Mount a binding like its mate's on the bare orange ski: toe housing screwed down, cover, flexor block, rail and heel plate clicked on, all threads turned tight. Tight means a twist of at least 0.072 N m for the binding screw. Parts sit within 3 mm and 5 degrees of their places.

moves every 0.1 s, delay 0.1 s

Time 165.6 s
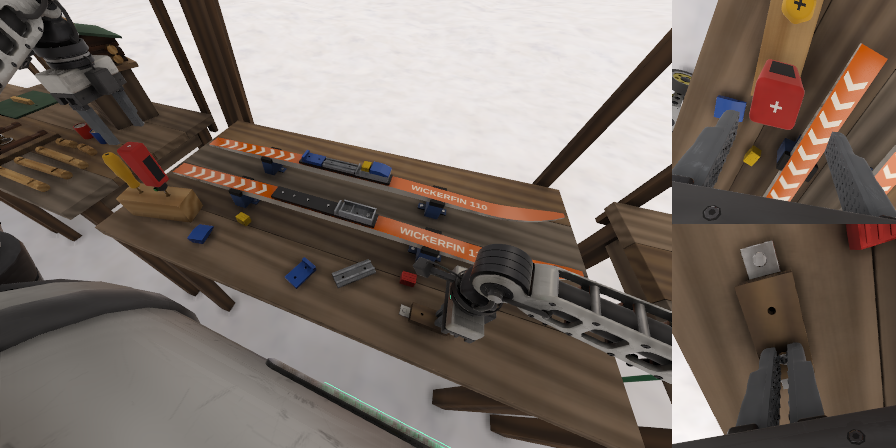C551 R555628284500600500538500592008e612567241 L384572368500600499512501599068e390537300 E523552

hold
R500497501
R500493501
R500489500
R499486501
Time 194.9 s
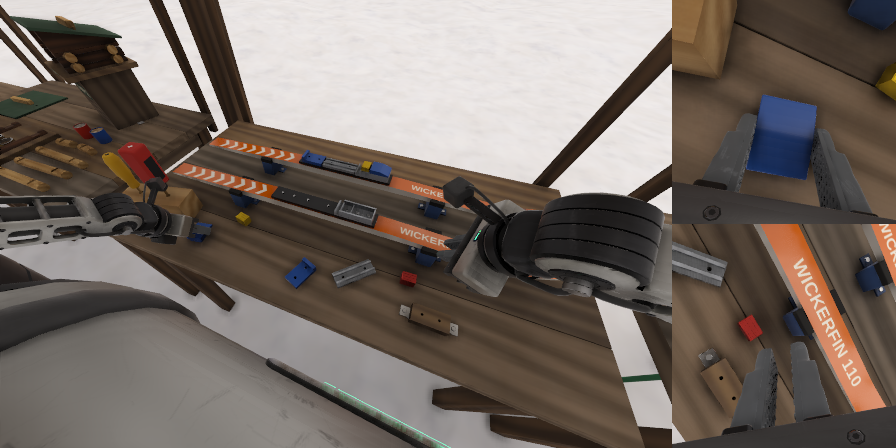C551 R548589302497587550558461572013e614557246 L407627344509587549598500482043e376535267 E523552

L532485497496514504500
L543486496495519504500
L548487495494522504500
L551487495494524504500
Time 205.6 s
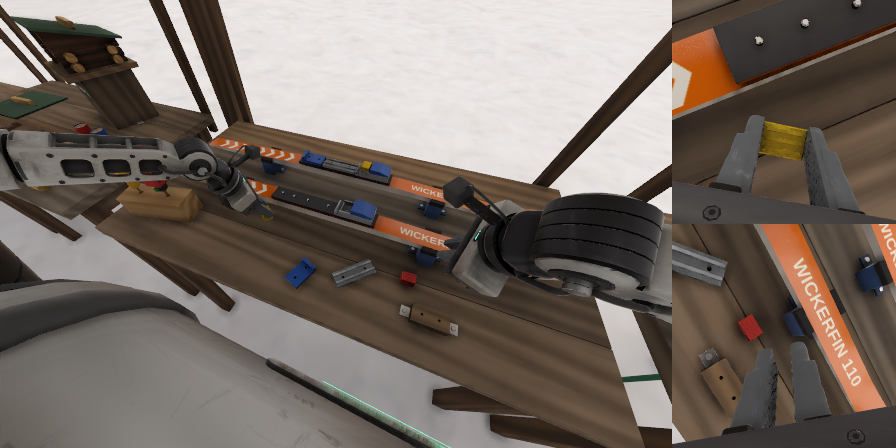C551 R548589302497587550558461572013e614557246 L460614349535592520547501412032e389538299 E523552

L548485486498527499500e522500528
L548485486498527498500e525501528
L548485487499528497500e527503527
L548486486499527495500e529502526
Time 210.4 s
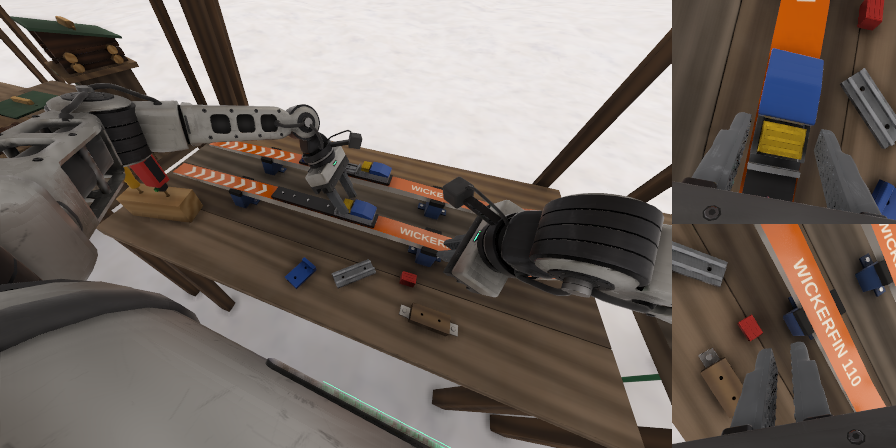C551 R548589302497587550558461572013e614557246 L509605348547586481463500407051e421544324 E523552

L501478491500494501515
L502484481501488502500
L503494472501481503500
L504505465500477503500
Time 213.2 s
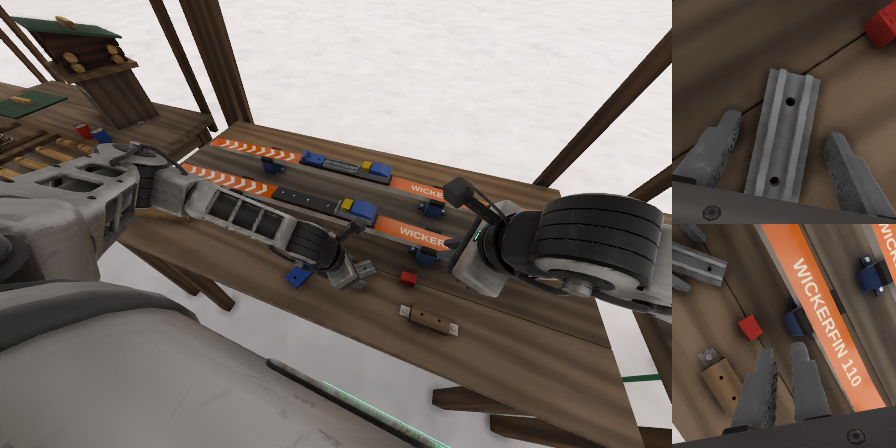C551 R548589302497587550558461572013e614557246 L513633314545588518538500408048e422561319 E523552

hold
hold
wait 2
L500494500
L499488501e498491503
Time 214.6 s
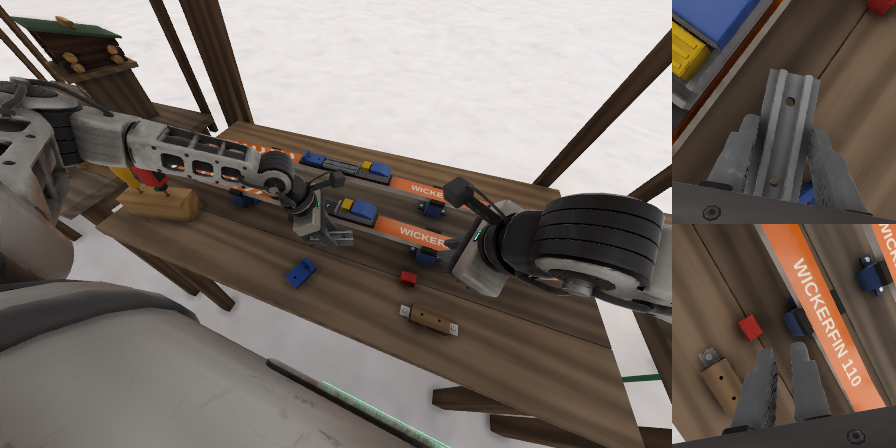C551 R548589302497587550558461572013e614557246 L496614332545589498495500400038e406539316 E523552

L474481527500522498500
L478483524500520498500
L483488518500515498500
L490492511500510498500
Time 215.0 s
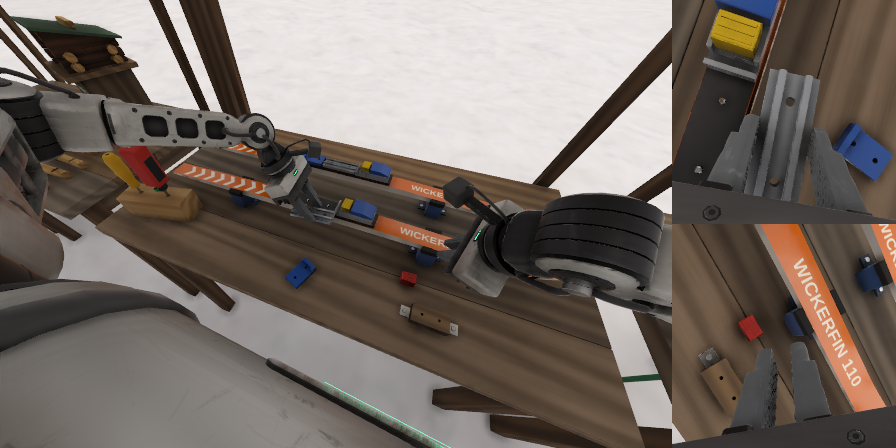C551 R548589302497587550558461572013e614557246 L486607343545588484467500405038e403537314 E523552

L495497505
hold
hold
L500500499
L500500501
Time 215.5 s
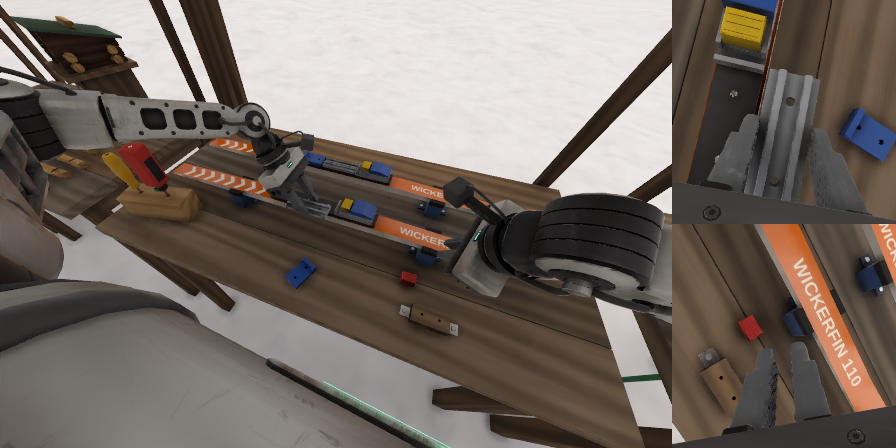C551 R548589302497587550558461572013e614557246 L485606344545587483464500407038e403537314 E523552

L503501507
L506502514
L510504521
L511507525
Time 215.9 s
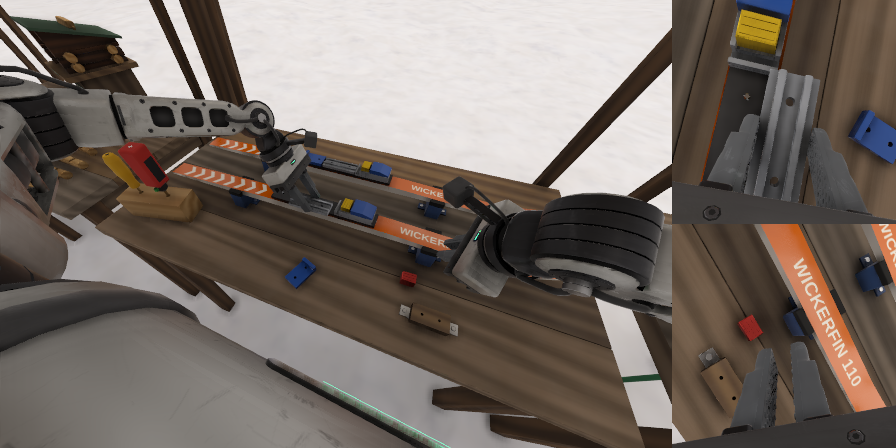C551 R548589302497587550558461572013e614557247 L487607350545587482464500407038e408538317 E523552

L508511519
L504513511
L501511504500500500500
L500508501
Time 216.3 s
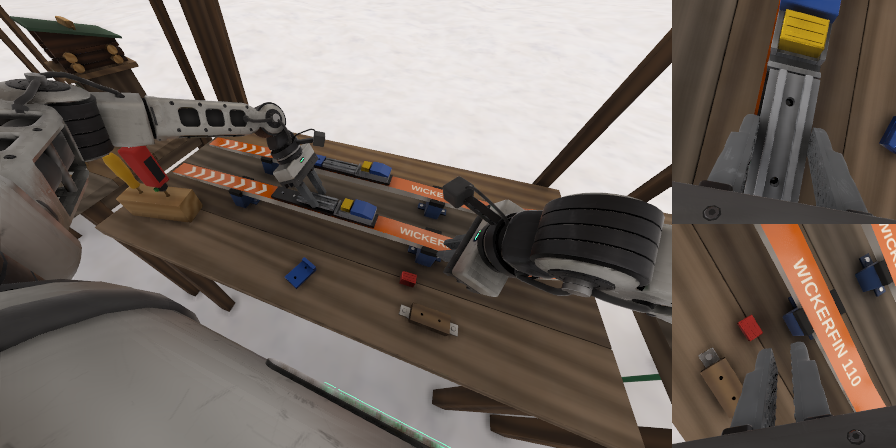C551 R548589302497587550558461572013e614557246 L489612356545587482463500407038e413541320 E523552

L500508500
L500510500
L500513500
L500518500
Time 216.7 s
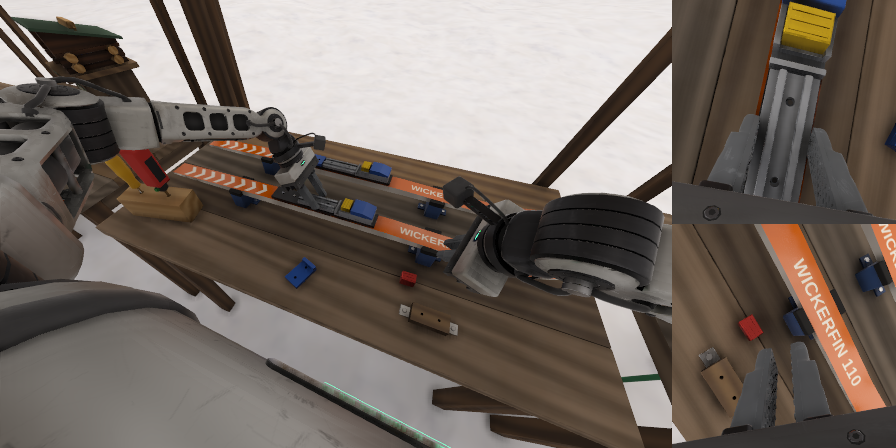C551 R548589303497587550558461571013e614557247 L490613356546587482463500407039e414542321 E523552

L500522500
L499526500
L499526500
L499524500e506504503
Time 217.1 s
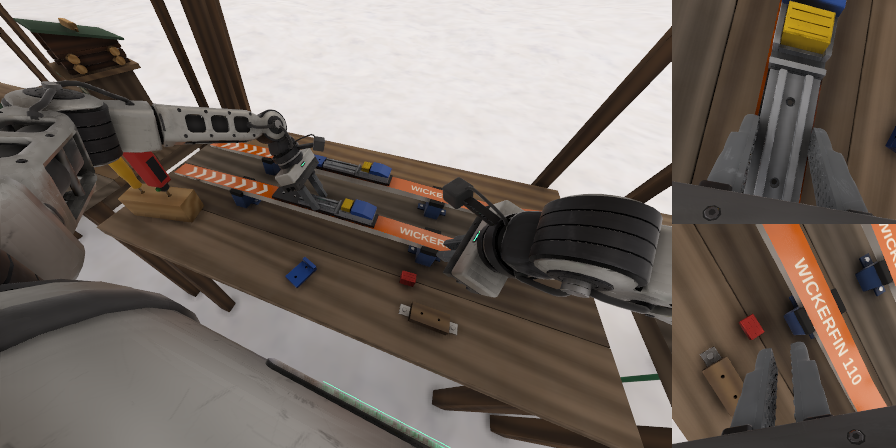C551 R548589303497587550558460571013e614557248 L490614357547586482463500407039e414543322 E523552

L499518500
L499511500
L500504500
L500499500
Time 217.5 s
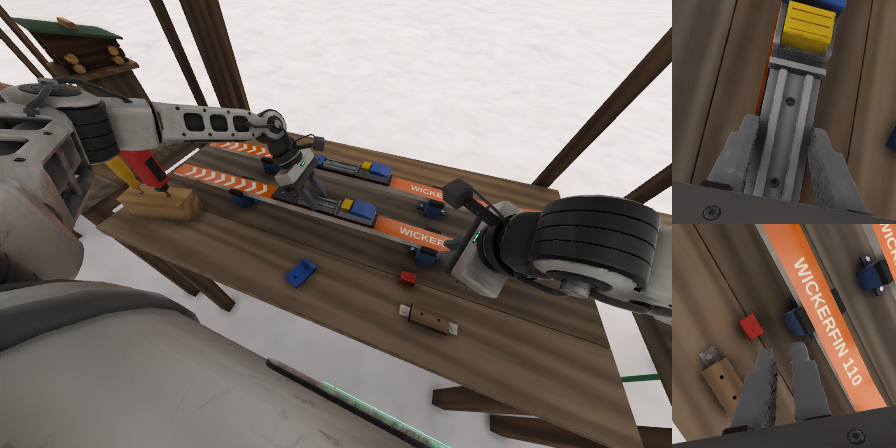C551 R548589303497587550558461571013e614557247 L490614356546587482464500407039e413542321 E523552

L500497500
hold
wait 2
L500500500500500500500
hold
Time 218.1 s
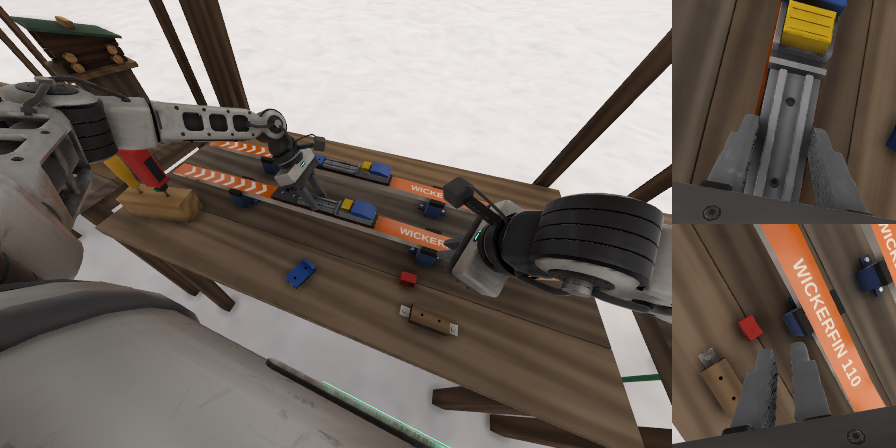C551 R548589302497587550558461572013e614557246 L490614355546587482464500407039e413541320 E523552

hold
hold
L500500499500500500519
hold
hold
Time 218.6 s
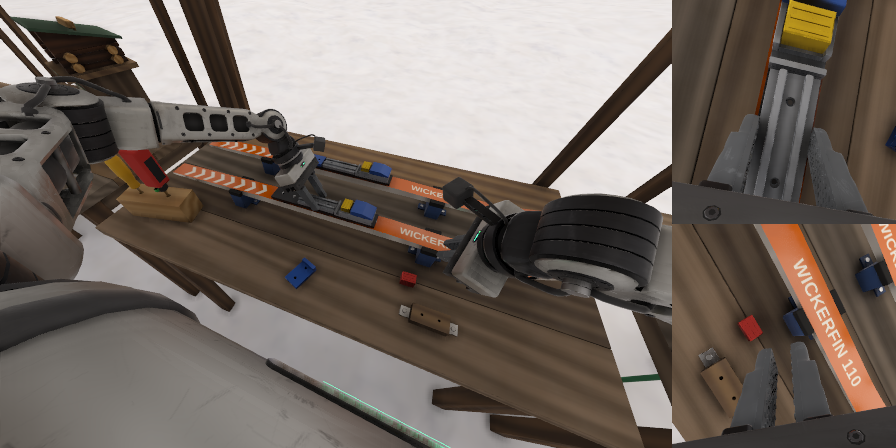C551 R548589302497587550558461572013e614557246 L490614355546587482464500407055e413541320 E523552

hold
L499500500
L499494501500500501500
L500486500
L500482497500498501500
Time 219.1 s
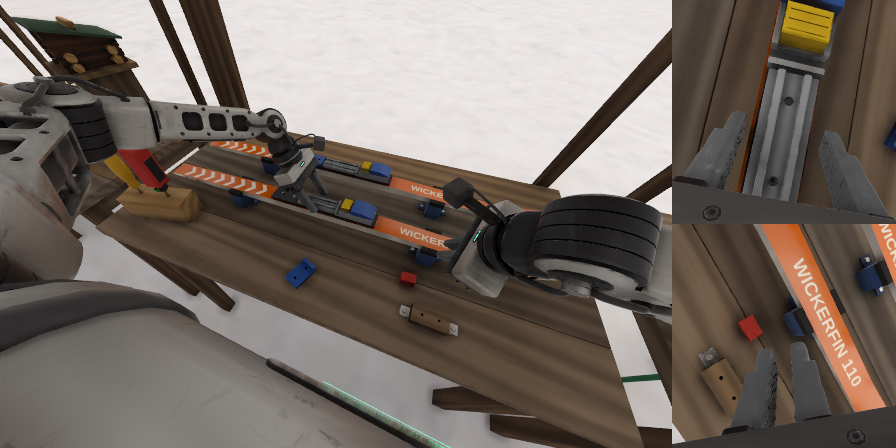C551 R548589302497587550558461572013e614557246 L490612356545587482464500407058e413540320 E523552

L498482492500494503510
L495488484499487505500
L494495478498481506500
L493503474499478506500
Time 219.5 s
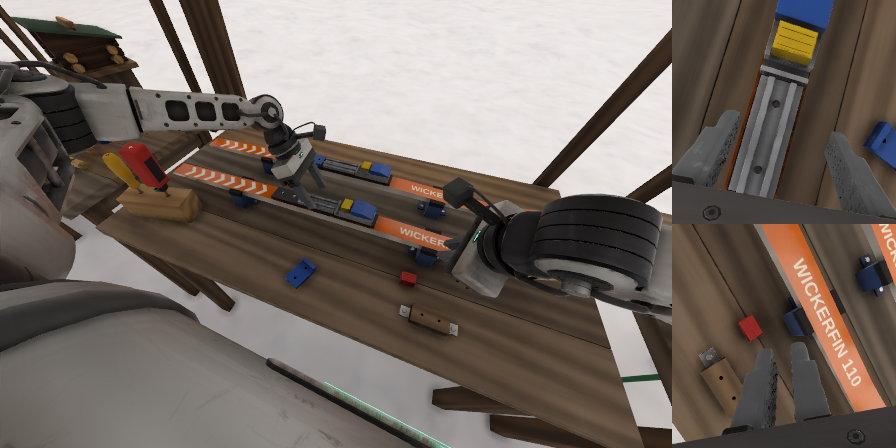C551 R548589302497587550558461572013e614557246 L488605351542590488477498403068e407536317 E523552

L493508472499477506500
L492510471499475505500
L492512471499475505500
L493514471500475504500
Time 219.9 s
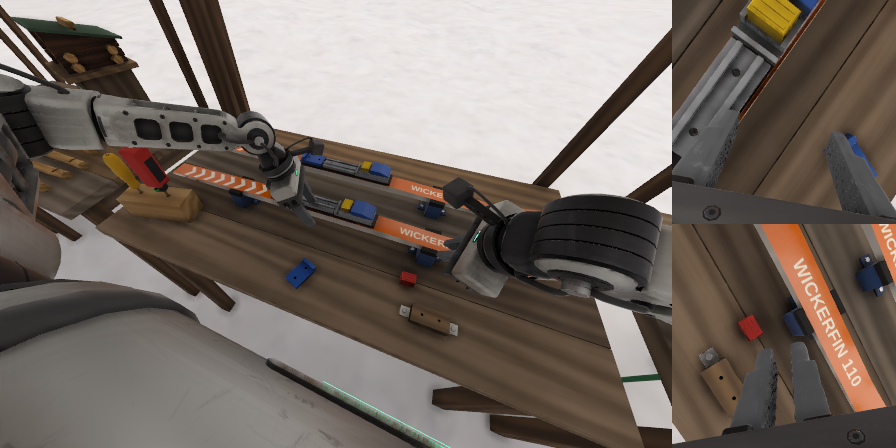C551 R548589302497587550558461572013e614557246 L485609338537593501513496401068e400535312 E523552

L493515472500474503500
L492515472501474502500
L492515473502475501500
L493514474502477500500e501509499
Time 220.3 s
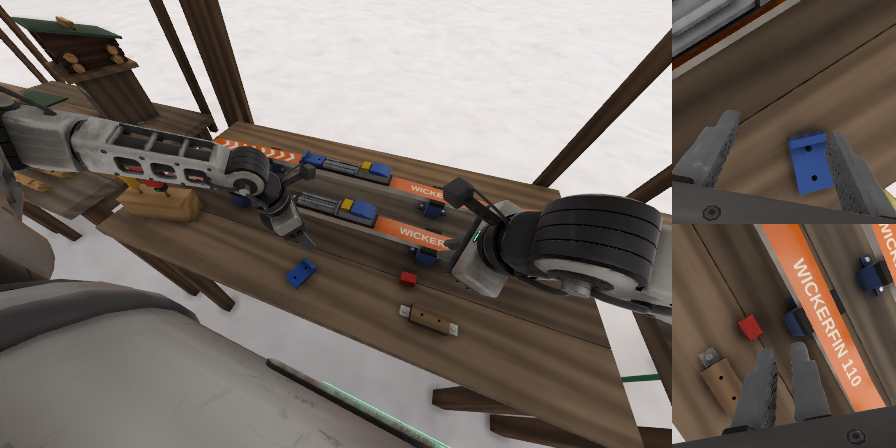C551 R548589302497587550558461572013e614557246 L482615326530594515549499413068e398539309 E523552

L494513477501479499500e502510500
L496510482501483499500e503509502
L497507488501488499500
L498504494501494500500
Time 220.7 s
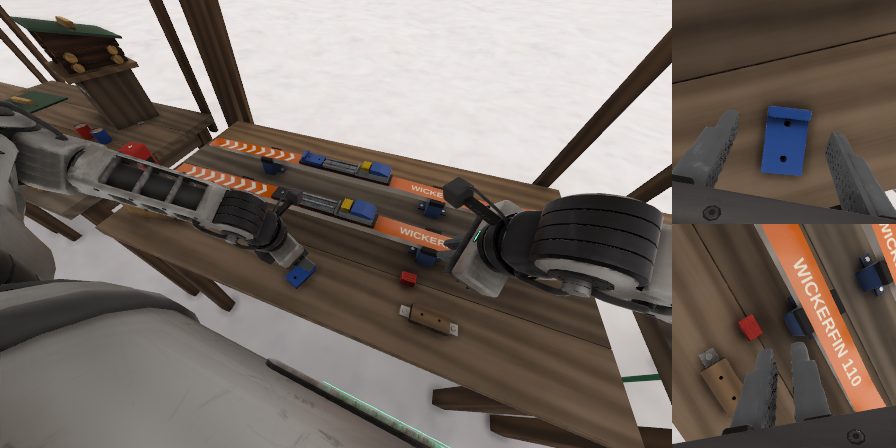C551 R548589302497587550558461572013e614557246 L479620316525593525571500430068e399542310 E523552

hold
hold
hold
L500505499
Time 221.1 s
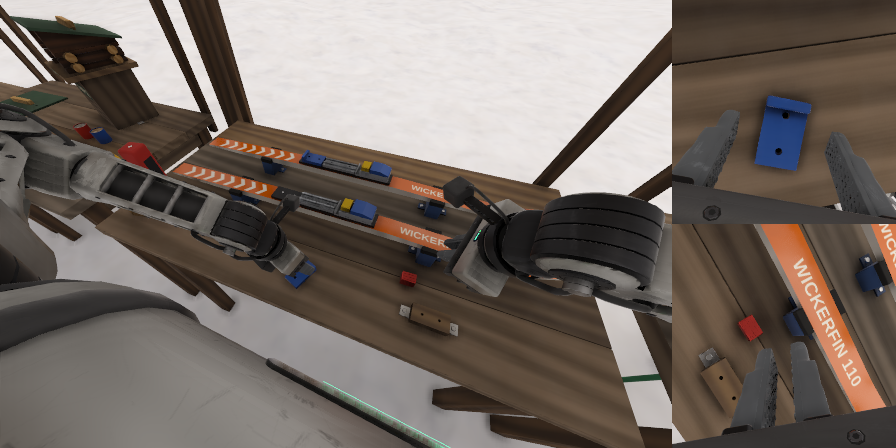C551 R548589302497587550558461572013e614557246 L479620315524593526573500432068e399542310 E523552

L500511497500499500500
L500518497
L501521498500499499500
L500520499
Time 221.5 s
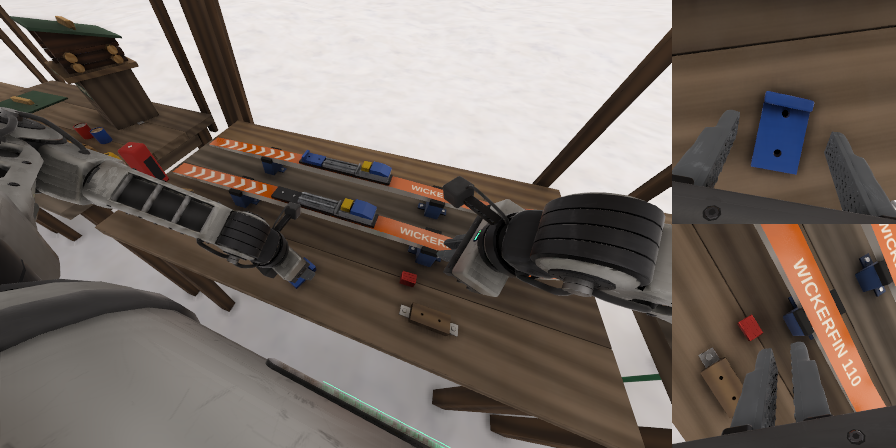C551 R548589302497587550558461572013e614557246 L479628314524593527574500433068e401546311 E523552

L500517500500500500500
L500511500
L500506500
hold
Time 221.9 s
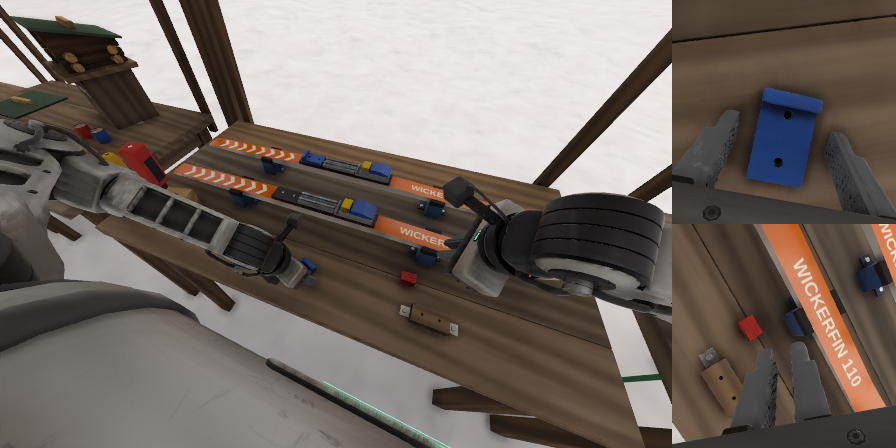C551 R548589302497587550558461572013e614557246 L479633314524593527574500433068e402549311 E523552

hold
L500499500500500500460
hold
hold
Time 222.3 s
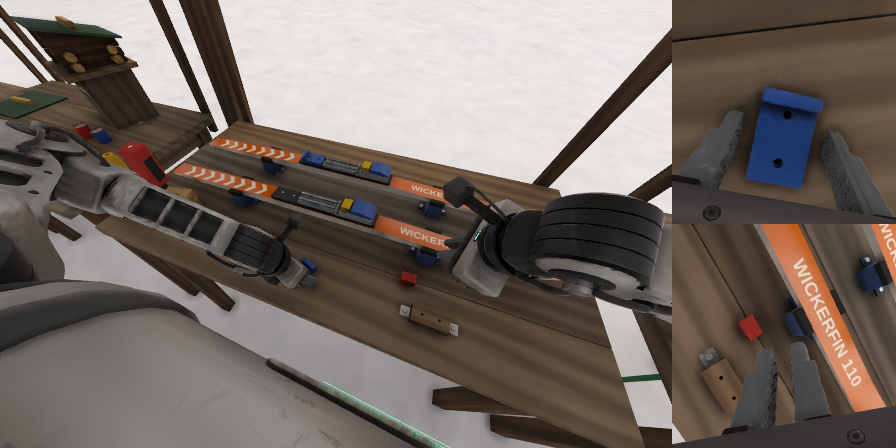C551 R548589302497587550558461572013e614557246 L479633314524593526574500433041e402549311 E523552

hold
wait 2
L500495500
L500489501500499500500
L498485504498494500500
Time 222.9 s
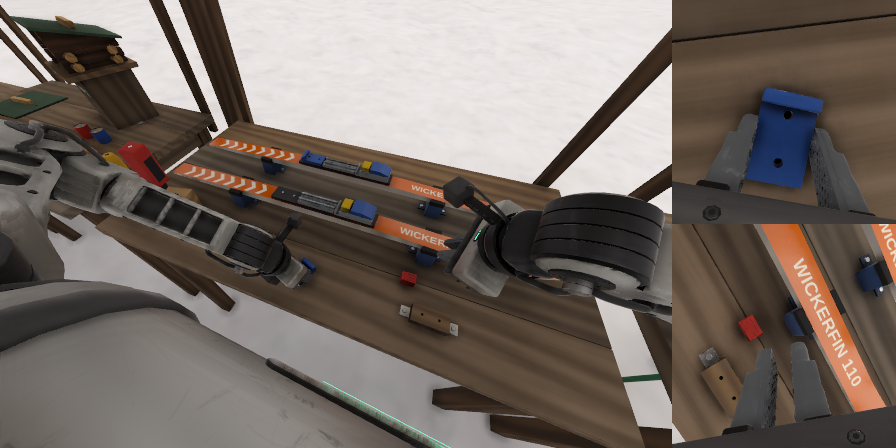C551 R548589302497587550558461572013e614557246 L479631314524593527574500433041e402548311 E523552

L496485508496488501500e498490501
L494486513495482501500e501489503
L493487517494477501500
L492488518494475501500
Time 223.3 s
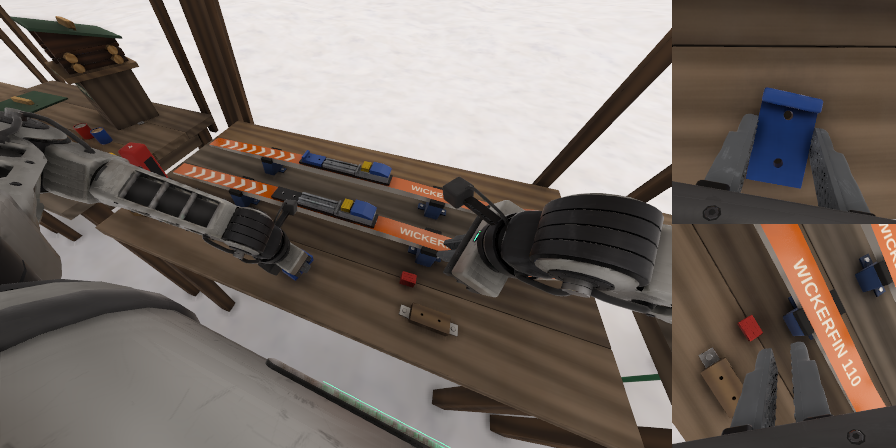C551 R548589302497587550558461572013e614557246 L477625319518595525587497450041e401544311 E523551

L492489518495474502500
L492489518496474502500
L492490518496474502500
L491490518497474502500
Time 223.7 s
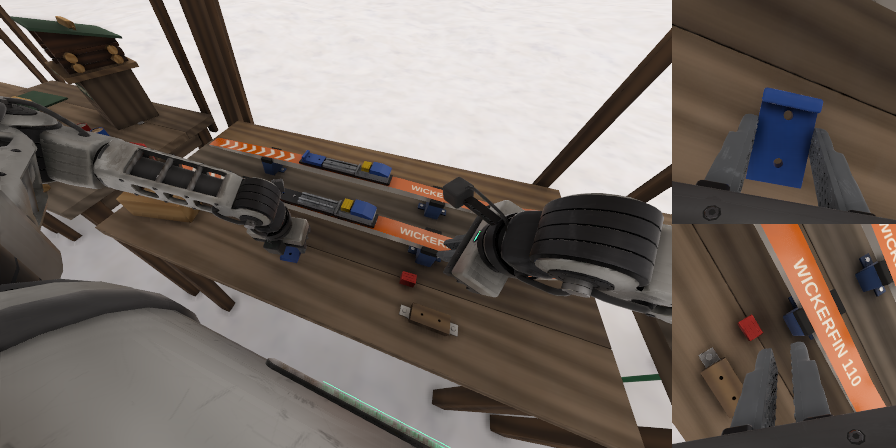C551 R548589302497587550558461572013e614557246 L473620327506597523599497488041e402542313 E523552

L492490519498474503500
L492490519499474503500
L492490518500474503500e508495507
L491491518501474503500e509495507
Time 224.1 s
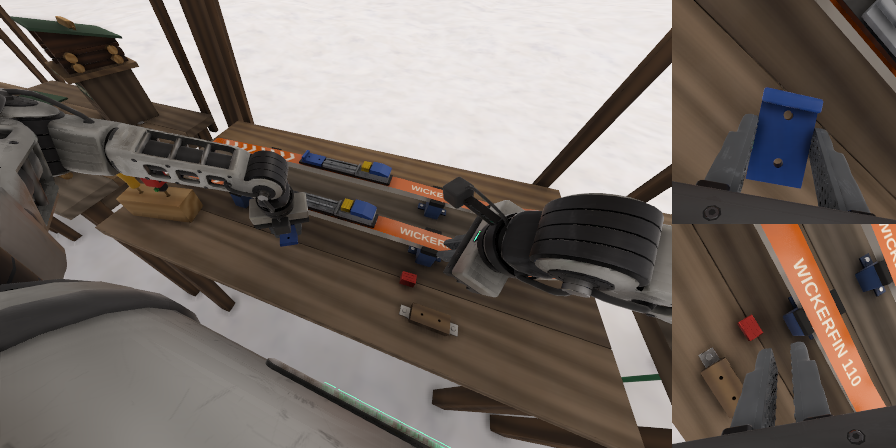C551 R548589302497587550558461572013e614557246 L470616335494598520596501528041e405541315 E523552

L492491519501474503500
L492490518502473503500
L492490518503474503500
L492491518504474504500
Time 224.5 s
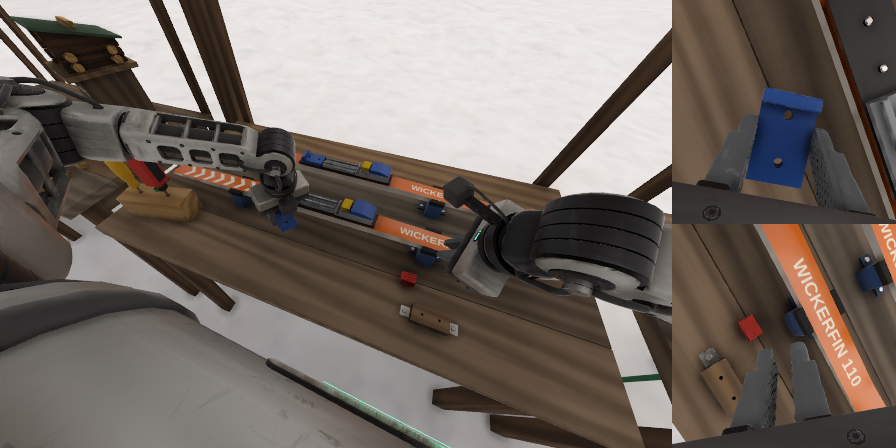C551 R548589302497587550558461572013e614557246 L466611343482597517577503563041e409540318 E523552

L492491518504474504500
L493491517505476504500
L493492515505479503500
L495494511504485503500
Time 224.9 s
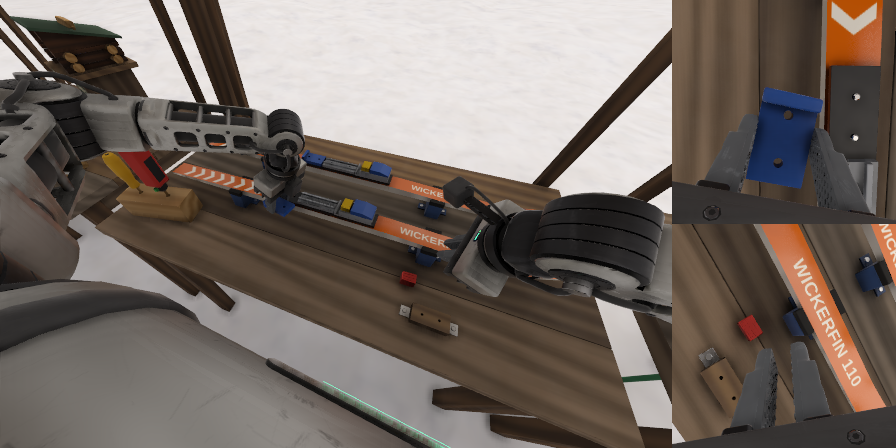C551 R548589302497587550558461572013e614557246 L463607350470594514548502588041e413540320 E523552

L496496508503490502500
hold
hold
hold
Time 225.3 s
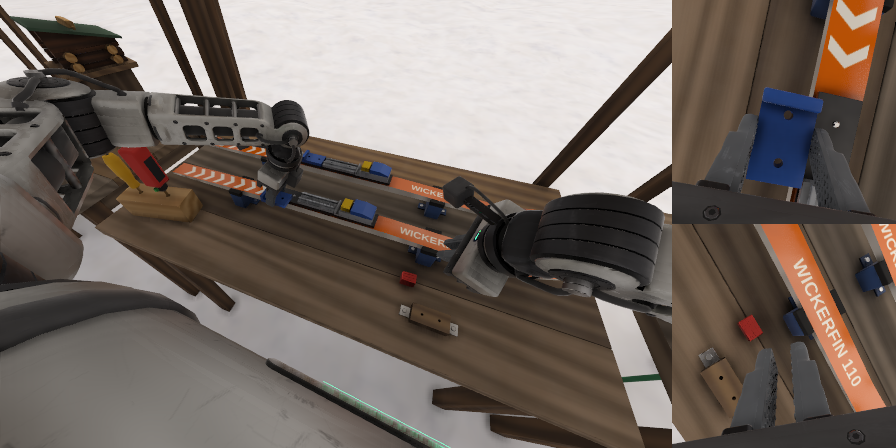C551 R548589302497587550558461572013e614557246 L462606353467593513537500593041e414540321 E523552

L503501507e507496504
L506502516e511497506
L509504523
L511507525
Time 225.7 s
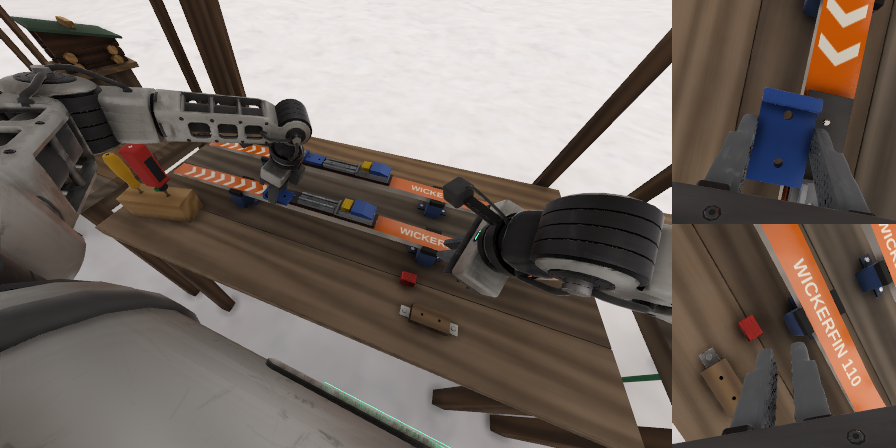C551 R548589302497587550558461572013e614557246 L463607358467593513537500593041e418540323 E523552

L508510519500500500500
L504513511
L502511504
L501508501
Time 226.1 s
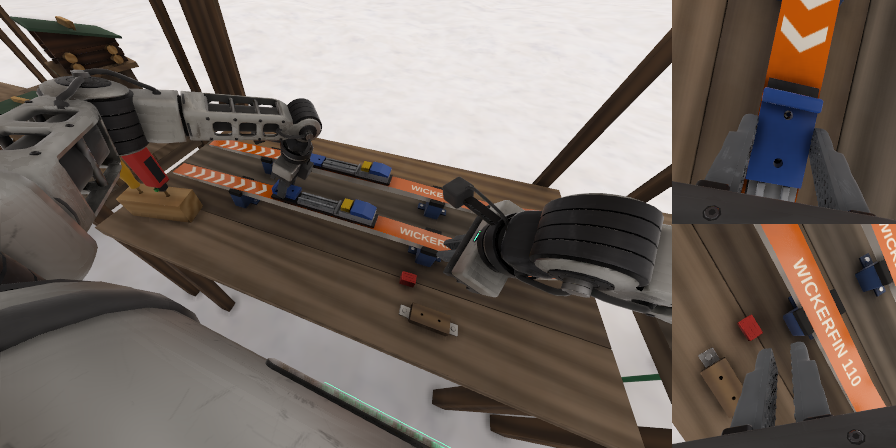C551 R548589302497587550558461572013e614557246 L466611365467593513537500593041e423542325 E523552

L500508500
L500510500
L500513500
L500518500
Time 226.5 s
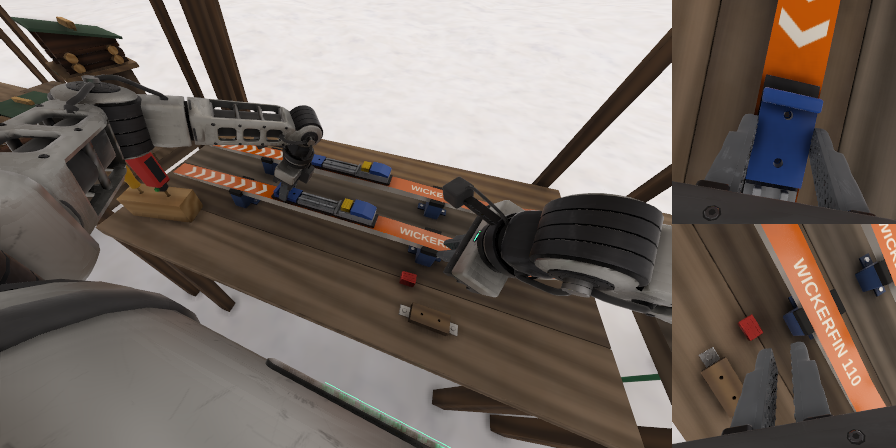C551 R548589303497587550558461571013e614557247 L466613365466593514537500593041e424543326 E523552

L499523500
L499526500
L500526500
L500525500
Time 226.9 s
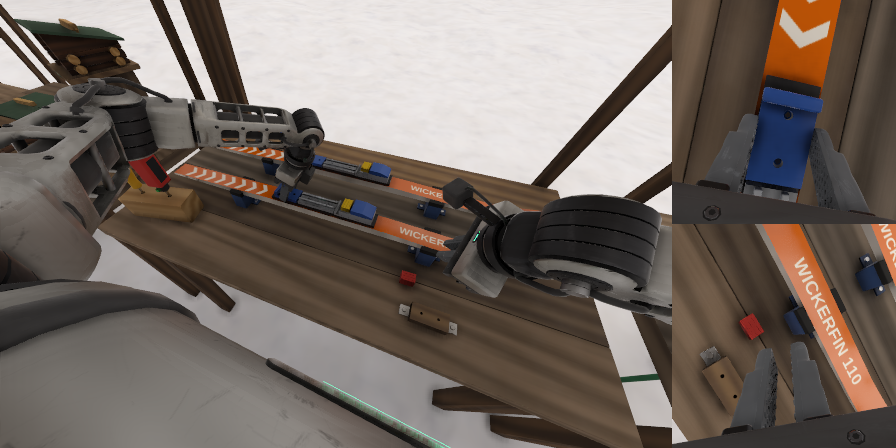C551 R548589303497586550558460571013e614557248 L466614366465592515536499593041e425544327 E523551

L500519500
L500511500
L500505500
L500499500
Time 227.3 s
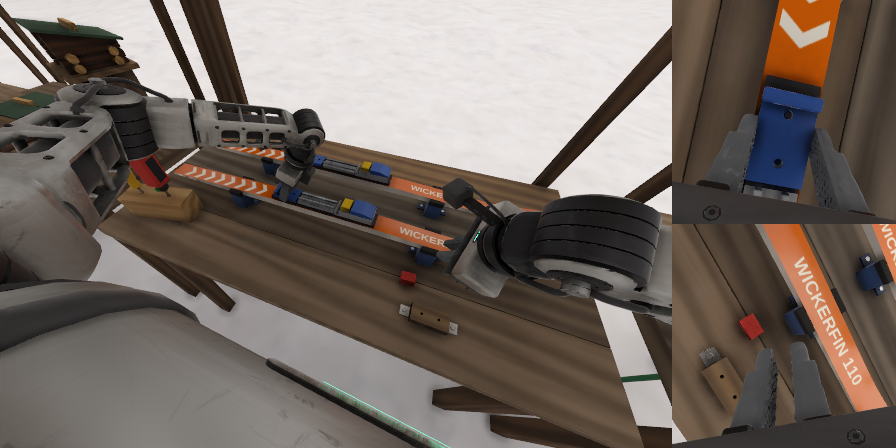C551 R548589303497587550558461571013e614557247 L466614365465592514536499593041e424543326 E523552

L500498501
hold
hold
hold
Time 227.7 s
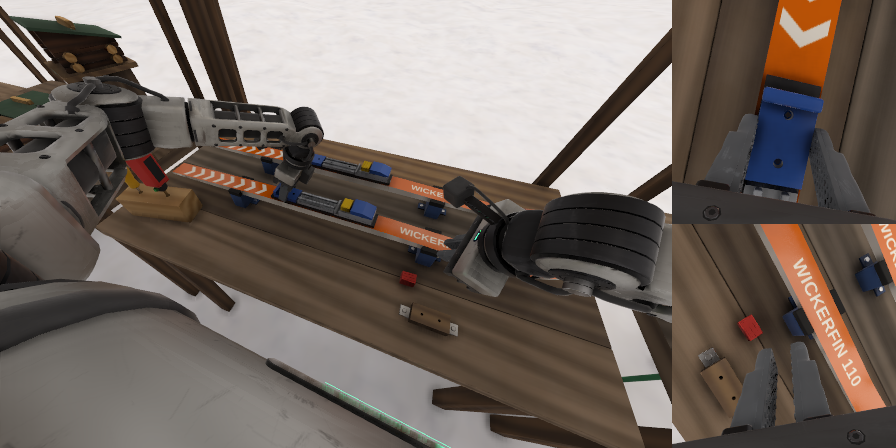C551 R548589302497587550558461572013e614557246 L466614365466593514536500593041e424543325 E523552

L500500500500500500500
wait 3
L500500500500500500519
hold
hold
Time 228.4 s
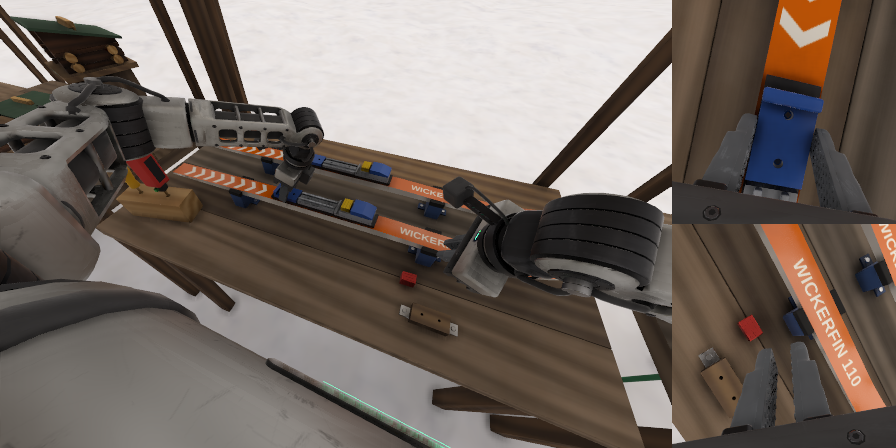C551 R548589302497587550558461572013e614557246 L466614365466593514536500593060e424543325 E523552

hold
L500500500
L500494500499500499500
L500486500
L496478498504500496500
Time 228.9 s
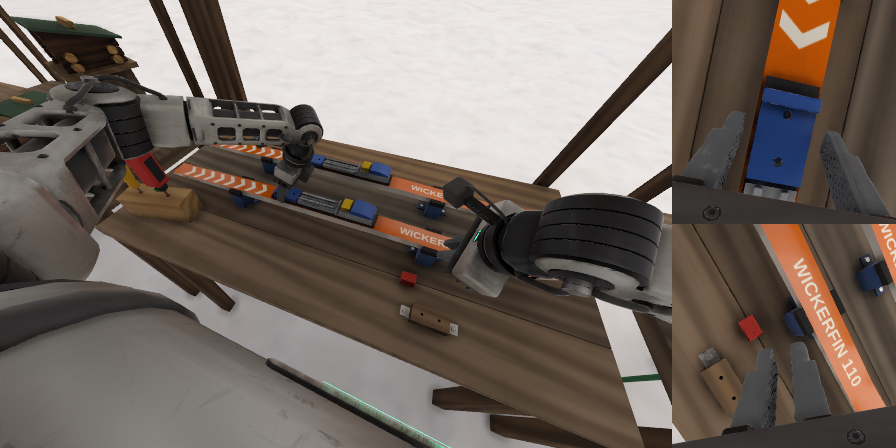C551 R548589302497587550558461572013e614557246 L466611365467593513536500593060e423542325 E523552

L491473495509499492500
L485470492513499487500
L481469490517499483500
L480472489518498482500
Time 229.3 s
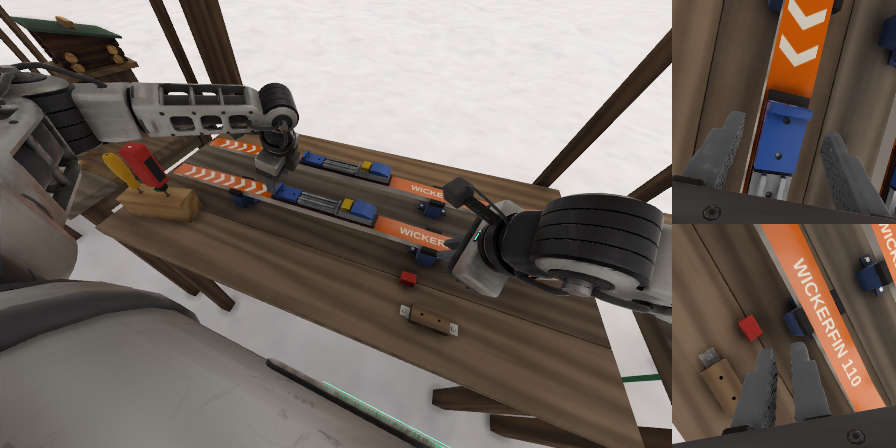C551 R548589302497587550558461572013e614557246 L460598362484594531533476591060e404537315 E523552

L482475489516498484500
L487482492512499488500
L491488495508499491500
L495494497504500495500
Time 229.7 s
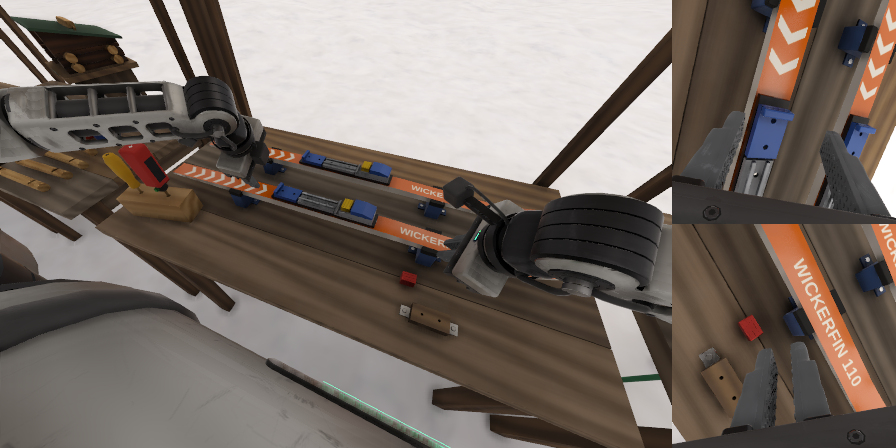C551 R548589302497587550558461572013e614557246 L454589358501587549524453585060e389535300 E523552

hold
L500501500500500500500
hold
hold
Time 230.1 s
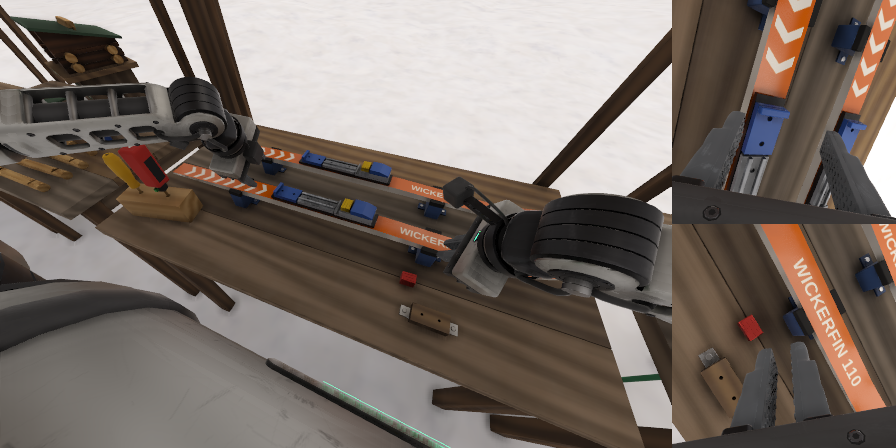C551 R548589302497587550558461572013e614557246 L454589358502587550523451584060e388535298 E523552

L500500500
hold
hold
hold
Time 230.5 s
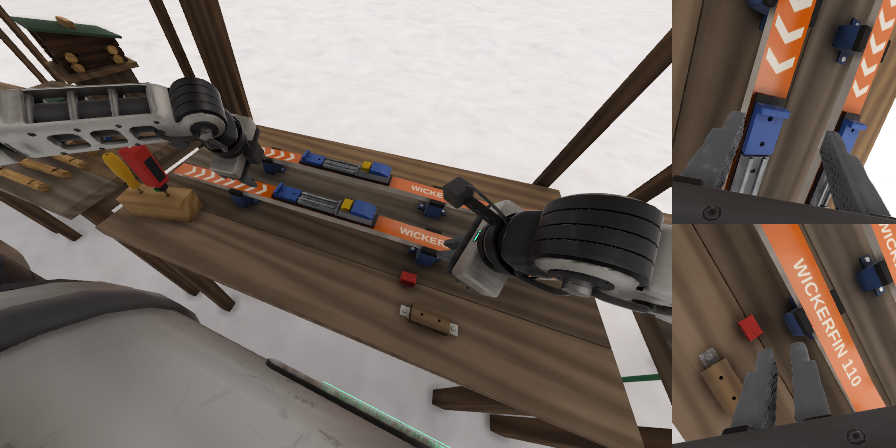C551 R548589302497587550558461572013e614557246 L454589358502587550523451584060e388535298 E523552

hold
hold
hold
hold
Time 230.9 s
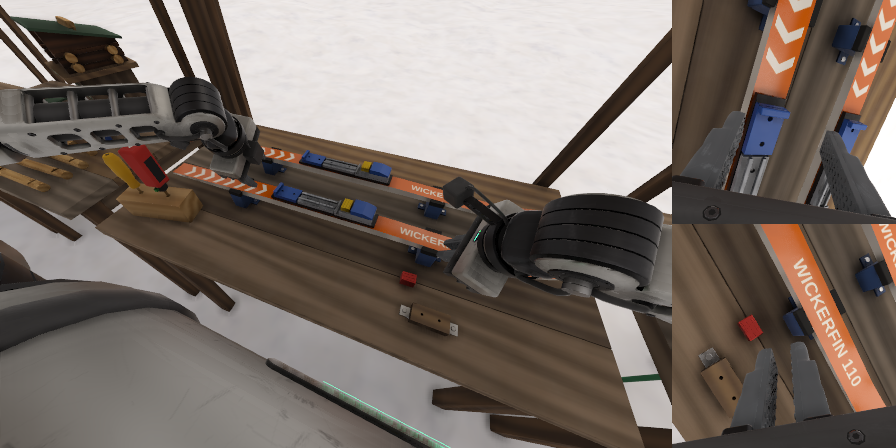C551 R548589302497587550558461572013e614557246 L454589358502587550523451584060e388535298 E523552

done
